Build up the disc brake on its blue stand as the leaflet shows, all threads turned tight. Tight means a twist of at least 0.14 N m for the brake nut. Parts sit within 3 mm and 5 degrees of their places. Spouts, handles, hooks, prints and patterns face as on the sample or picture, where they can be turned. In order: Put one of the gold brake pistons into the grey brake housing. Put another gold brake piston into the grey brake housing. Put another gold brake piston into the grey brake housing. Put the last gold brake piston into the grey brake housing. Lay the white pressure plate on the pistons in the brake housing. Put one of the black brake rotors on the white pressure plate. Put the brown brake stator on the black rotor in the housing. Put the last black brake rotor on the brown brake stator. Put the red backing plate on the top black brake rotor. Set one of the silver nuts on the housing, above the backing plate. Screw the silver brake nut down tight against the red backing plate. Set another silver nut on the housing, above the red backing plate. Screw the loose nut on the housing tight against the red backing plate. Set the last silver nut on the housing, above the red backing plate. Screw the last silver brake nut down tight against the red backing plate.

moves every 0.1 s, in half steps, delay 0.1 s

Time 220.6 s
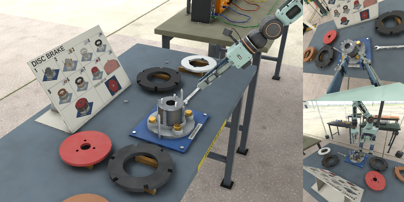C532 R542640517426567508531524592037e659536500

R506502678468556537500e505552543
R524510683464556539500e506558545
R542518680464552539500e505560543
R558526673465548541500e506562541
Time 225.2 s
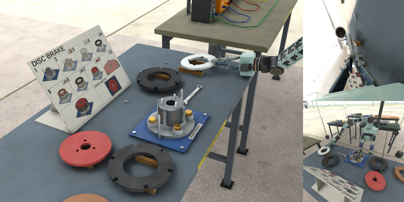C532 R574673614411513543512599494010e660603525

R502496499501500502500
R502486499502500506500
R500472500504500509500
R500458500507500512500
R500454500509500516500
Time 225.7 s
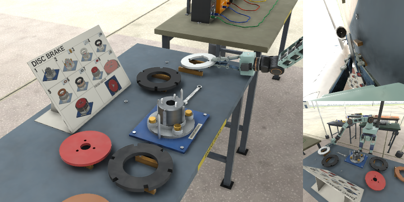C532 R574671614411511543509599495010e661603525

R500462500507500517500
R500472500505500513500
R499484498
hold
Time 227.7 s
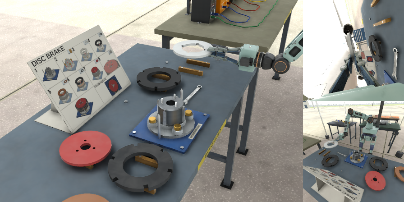C532 R560642573410500544500600500010e666568520

R462496395502496504500
R462496396
R463498398
R462500396502496504500
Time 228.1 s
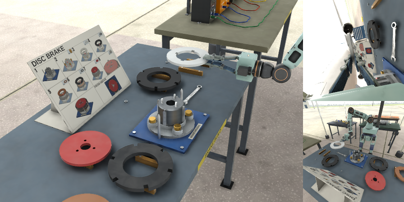C532 R553641550410499543499600501010e661566519

R462502396
R464506396
R464512396
R465516398
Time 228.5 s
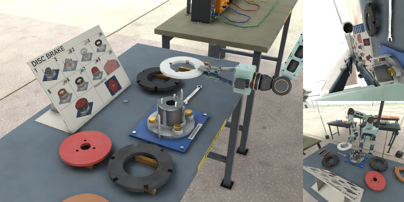C532 R545642528410499543499600501010e652569519

R464518400502496504500
R464520400
R469522411502496504500
R477526430
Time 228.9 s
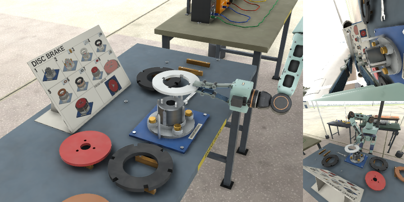C532 R537646505409498542498600501010e638580518

R487530460e459538489
R495530483e476528495
R498518496
hold
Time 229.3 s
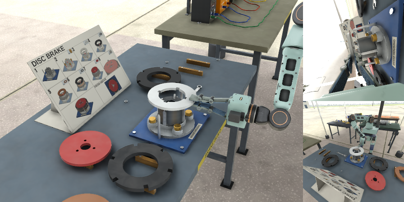C532 R534653495409498541498600501010e629589516

hold
hold
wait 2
R500496500
R501494502
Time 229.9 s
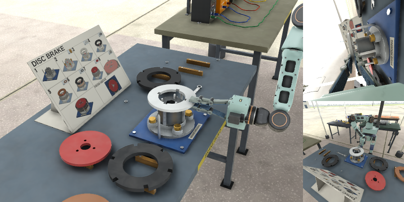C532 R534654495409498541498600501010e629589516

hold
hold
hold
R499500498
R497504499
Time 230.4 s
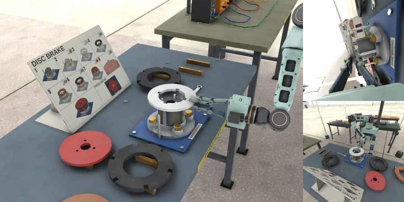C532 R534653495409498541498600501010e629589516

R497508497
R497510497501502502500
R497508497
R497508499
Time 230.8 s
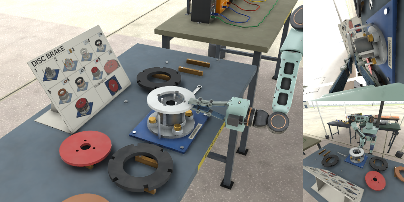C532 R533656495409498542498600501010e628591516

R500508500
R503508501
R502508499
R500508500
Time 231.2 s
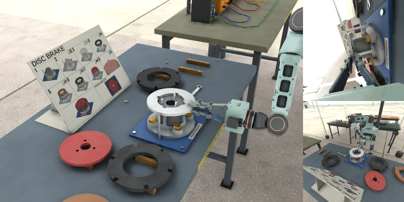C532 R533658495409498542498600501010e627593516

R500508500
R500508500
R500510500
R500510500
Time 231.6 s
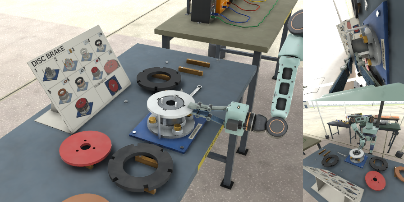C532 R533660495409498542498600501010e627595516

R500508500
R500508500
R502508499
R502510499
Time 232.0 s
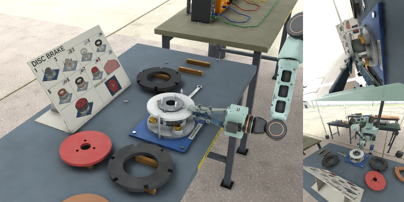C532 R533663495409498542498600501010e626597515

R500510500
R500508500
R500508500
R500508500
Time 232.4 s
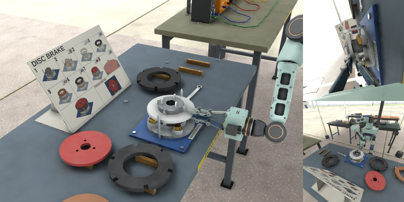C532 R533666495409498542498600501010e626600515

R500508500
R500508500
R502508499
R502508499
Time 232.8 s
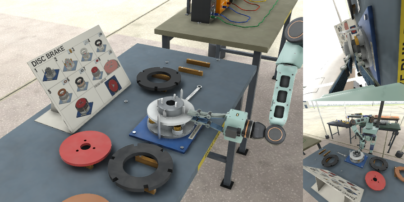C532 R533668495409498542498600501010e625601515

R500508500
R500510500
R500510500
R500508500
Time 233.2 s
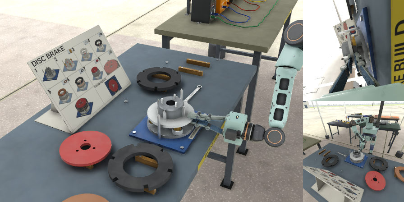C532 R533670495409498542498600501010e625603515

R502504499
R502502499
hold
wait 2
R500502500499500498510
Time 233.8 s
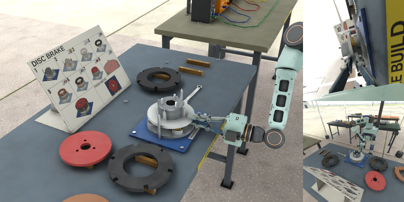C532 R533671495409497542498600501010e625605514

hold
hold
hold
R502500499
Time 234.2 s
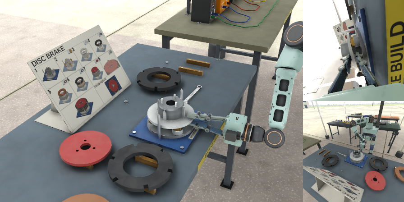C532 R533671495409498542498600501020e625605514

R511500495
R519500490
R527498486
R528500488
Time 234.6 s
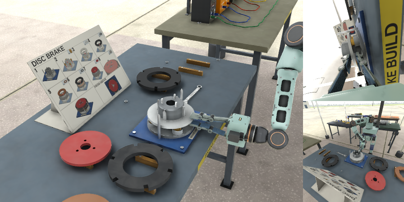C532 R536671493409498542498600501020e625605515

R526500489
R520500491
R511500495
R504500498
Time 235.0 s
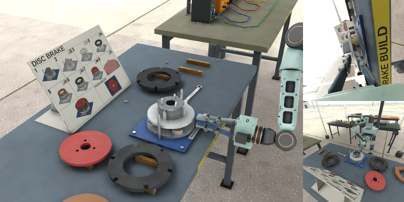C532 R541671491409498542499600501020e627606515

hold
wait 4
R498502501
hold
hold
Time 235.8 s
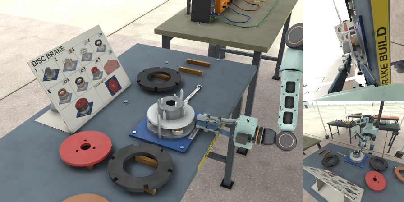C532 R541672491409498542498600501020e627606515

hold
R507486497
R515470494
R515450494
R509434496
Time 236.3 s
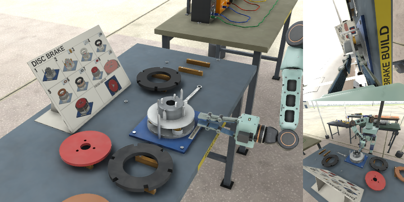C532 R543667490409498542499600501020e628601516

R504418498
R500408500
R500406500
R500408500
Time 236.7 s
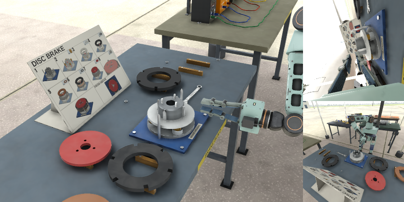C532 R544652490409499542499600500020e631589517

R500418500
R500432500
R498450501
R498466501
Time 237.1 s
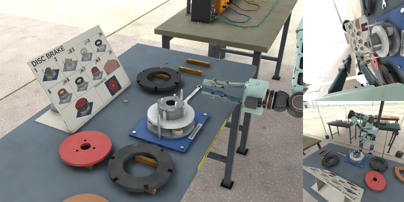C532 R544634490409499542499600501020e637573516

R500484500
hold
hold
hold
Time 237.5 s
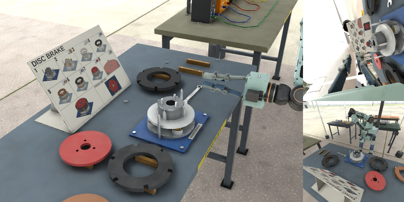C532 R544629490409498541499600501020e639569515

hold
R497502499
R491510495499500498500e484496494
R488518492499500494500e475492487
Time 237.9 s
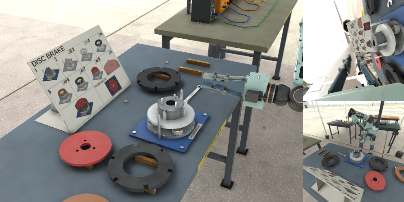C532 R543630490409498541498600501020e638569515

R484526487499500492500e465492484
R480532484498500490500e459494480
R474536481499500487500e452492475
R471540478498500486500e445490467
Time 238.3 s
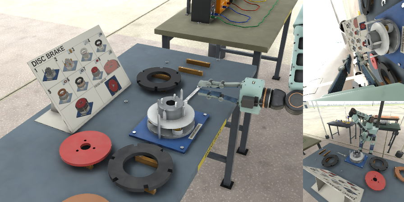C532 R539636487409505541505600500020e631568512

R471542473498500486500e437488459
R470544469500502485500e431488451
R469544468500502485500e433488446
R467540464500504485500e431486436
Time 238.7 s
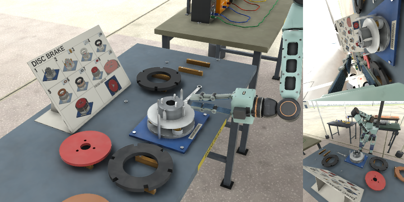C532 R533645480410514542515599500020e617566503

R468536461500506485500e432484427
R468532455501506487500e432482418
R471526453502506488500e436484412
R472520449502506490500e443482407
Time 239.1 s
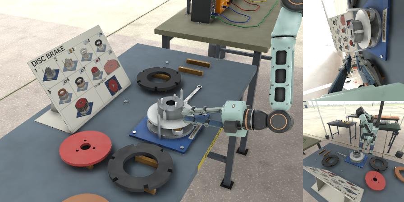C532 R525653470414523546526597500020e599563483

R472514445501508493500e449484400
R476506443500508496500e459482398
R479500440501508497500e465486398
R481496434500508500500e472486394
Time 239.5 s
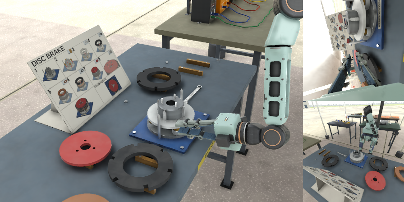C532 R520655459417525550529596499020e591560467

R484492431498508501500e481486395
R488486431499510503500e488488401
R493484431498510505500e495486402
R495486432496508506500e501488410
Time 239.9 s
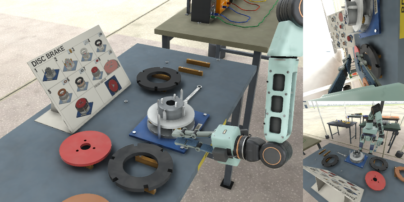C532 R517653443421524556526596496020e586557439

R499484431496506506500e508488416
R503484436493506505500e511488424
R505484439493506505500e513488434
R505486446496504506500e514492442
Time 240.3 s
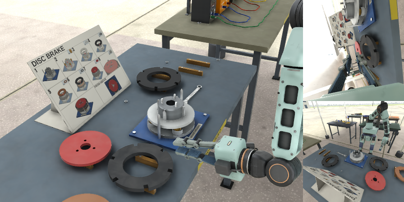C532 R517650430422523558522597491020e588555426

R506488452496504506500e514494451
R507488460495504504500e513494460
R505492470495502504500e511494469
R504496479e507498480
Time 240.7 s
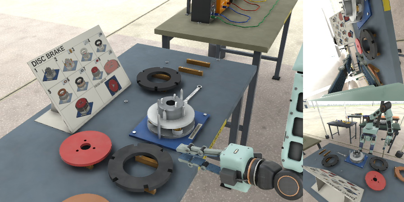C532 R519647420423522560519597487020e591553415

R502498488e504498490
hold
R500500500
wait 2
R500514500500502500504
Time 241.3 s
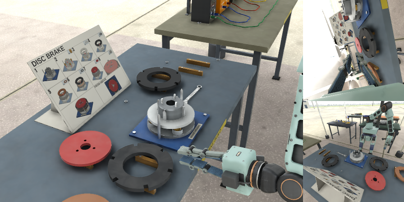C532 R519647418423522559518598487020e592553412

R500532500500502500512
R500550500
R501560502498500501504
R495562504
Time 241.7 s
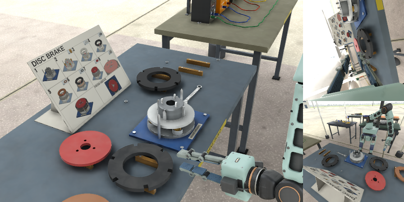C532 R519653418423522560518597487032e589558410

R492558506
R491546508
R492530508
R495514504
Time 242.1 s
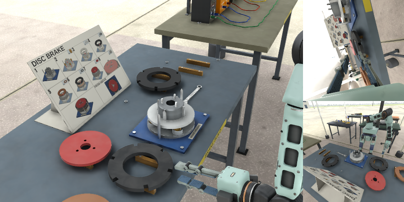C532 R518666420423522560517598486036e585570409

hold
hold
hold
R491512504
R482522508501502497500
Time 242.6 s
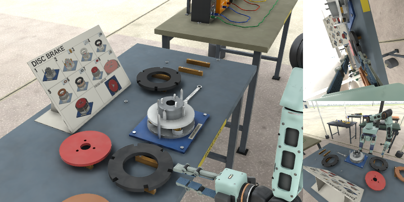C532 R517667420423523560517597486036e585570409

R475530513
R473530514500502500500
R474524515500502500500
R477514516
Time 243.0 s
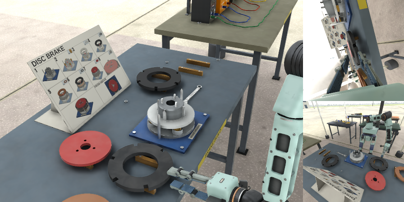C532 R512673422424523561518597486036e583576409

R479510518
R479508518
R479506518
R481506517
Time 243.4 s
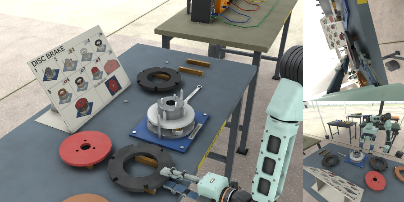C532 R507675426425523562518597486036e581579411

R481506517
R484504513500500500495
R491498508501500502500
R496492502504498505491
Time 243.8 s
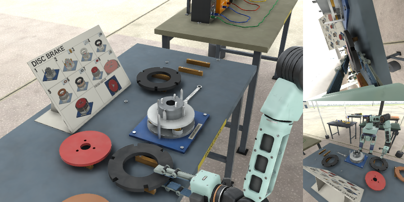C532 R503677429425523562518597486034e580581413

R499488498506498508500
R499486498506500508495
R500488500505500507500
R502490499504500505500
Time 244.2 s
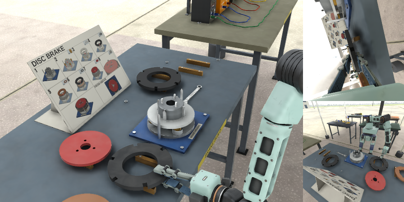C532 R503675429423517562514599489020e581582412

R502494499503500503500
hold
hold
R502498499500500500480
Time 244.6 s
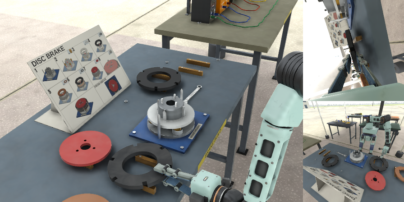C532 R503674429423514562511599492021e581583411

hold
hold
hold
hold
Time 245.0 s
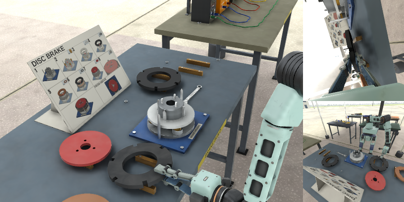C532 R503674429423514562512599492014e581583411

hold
hold
hold
R499496498499500503500
R499486498502500506500
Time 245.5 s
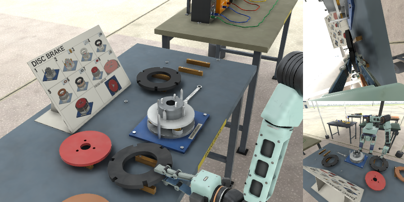C532 R503674429423514563512599492014e581583411

R500474500506500508500
R501458502510500513500
R501454502513500516500
R500458500511500515500
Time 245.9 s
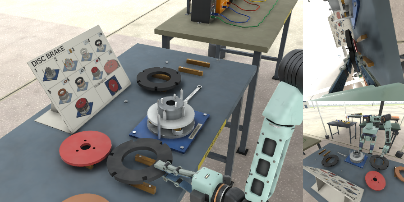C532 R503668429423509563507600495014e581581410

R500470500508500509500
R500482500508500508500
hold
hold
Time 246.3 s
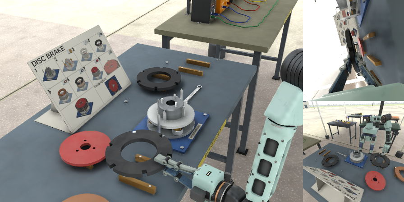C532 R503663429422502563502600500014e582581409

R500494500502500506500
hold
R500496500504500505500
hold
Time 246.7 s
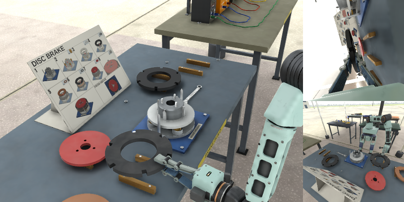C532 R503663429422501563501600499014e582581408

R503494503
R507482510
R511468521503498503500
R517450534504496505500
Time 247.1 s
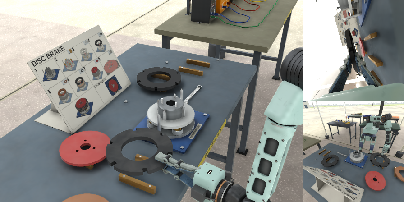C532 R503661431422501562501600500014e582580409

R521436545502494506500
R526424556502494506500
R528420562504494505500
R532426569504494505500
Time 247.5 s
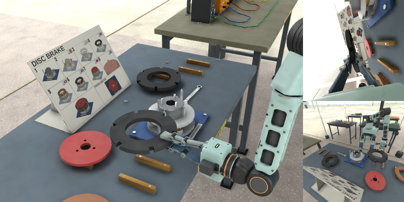C532 R508648441418501557501600500014e585565415

R537436576502492506500
R541454585502490506500
R543470590504490505500
R544488592504490505500
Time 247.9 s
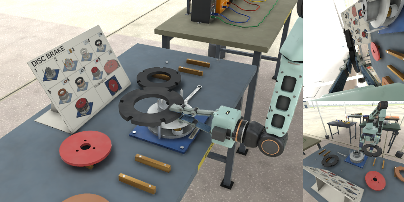C532 R516636458413500549500600500014e590550425

R544500592502490506500
R544514592502490506500
R543524590502490506500
R541532585502492504500
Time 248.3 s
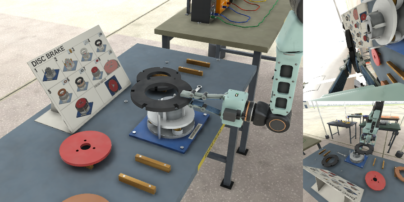C532 R526638478408499540499600501014e590551438

R541540580502494504500
R533544568502496504500
R524544551502496504500
R514536527
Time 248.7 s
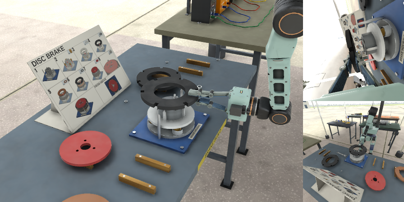C532 R533648494406499534499600501014e585563452

R507530510
R502516499
hold
R500494500
